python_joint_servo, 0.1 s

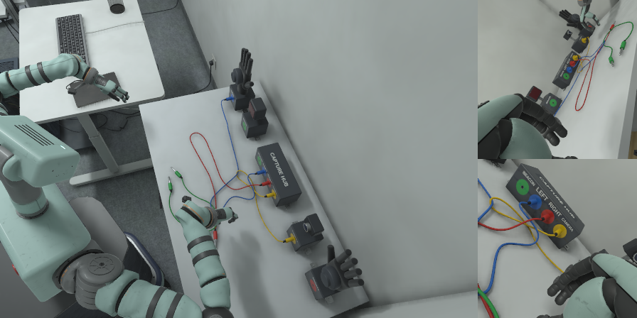R joints 73 85 -59 137 81 -105 127, 482 -277 875, 5 -4 -100, 93 -37 6, 23, tips 13 21 104, 18 57 105, 3 57 105. L joints 5 86 14 110 140 -57 -40, 485 343 928, 30 -23 -93, -45 82 -35, 24, tips 13 -21 104, 18 -57 105, 3 -58 106. Torso joints 151. Base. Camera 236 -502 1872, 39 32 -86, 74 -67 8
right.servo_j([1.265, 1.487, -1.038, 2.387, 1.415, -1.826, 2.224])
right.gripper.move(0.023)
right.move_thumb(0.013, 0.021, 0.104)
right.move_index(0.018, 0.057, 0.105)
right.move_middle(0.003, 0.057, 0.105)
left.servo_j([0.091, 1.502, 0.246, 1.913, 2.451, -0.994, -0.698])
left.gripper.move(0.024)
left.move_thumb(0.013, -0.021, 0.104)
left.move_index(0.018, -0.057, 0.105)
left.move_middle(0.003, -0.058, 0.106)
torso.move(0.151)
base.move(0.000, 0.000, 0.000)

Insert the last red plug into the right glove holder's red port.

right.servo_j([1.310, 1.481, -1.096, 2.445, 1.581, -2.022, 2.551])
right.move_thumb(0.013, 0.021, 0.105)
left.move_index(0.017, -0.058, 0.106)
left.move_middle(0.003, -0.057, 0.106)
